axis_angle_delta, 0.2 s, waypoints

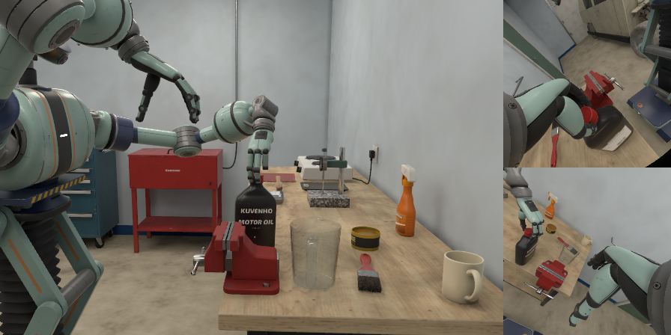R 380 -60 400, 0 0 -100, 100 0 0, 96, tips 15 -12 123, 21 106 124, 4 106 125, -13 107 122. L 561 211 218, 0 0 -100, 9 100 0, 30, tips 16 -24 124, 24 -69 125, 6 -70 125, -10 -41 57. Camera 594 -943 439, -4 99 -16, 100 4 0

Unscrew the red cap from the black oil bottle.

right position: 0.1 0.0 0.0
left position: 0.2 0.0 1.0; rotation: 0.08 0.18 0.98 0.5; gripper: 1.5; thumb: 0.3 -3.7 -1.5; index: -0.3 1.9 -0.6; middle: 0.0 2.0 -0.8; ring: 0.0 0.0 0.0
